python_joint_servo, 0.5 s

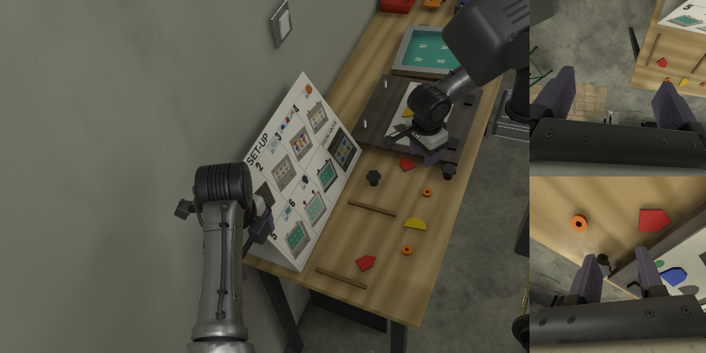R joints 64 78 -84 131 73 -79 -1, 351 -355 89, 0 0 -100, 82 -57 0, 43. L joints 101 36 -83 99 101 -102 64, 521 160 341, 0 0 -100, 0 -100 0, 94. Torso joints 319. Base. Camera 169 467 1041, 43 -49 -75, -87 -46 -20
right.servo_j([1.119, 1.359, -1.462, 2.279, 1.275, -1.382, -0.015])
right.gripper.move(0.043)
left.servo_j([1.756, 0.634, -1.443, 1.720, 1.757, -1.781, 1.115])
left.gripper.move(0.094)
torso.move(0.319)
base.move(0.000, 0.000, 0.000)

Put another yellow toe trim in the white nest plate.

right.servo_j([1.039, 1.039, -1.455, 2.394, 1.140, -1.533, 1.080])
left.servo_j([1.756, 0.634, -1.443, 1.721, 1.758, -1.781, 1.116])
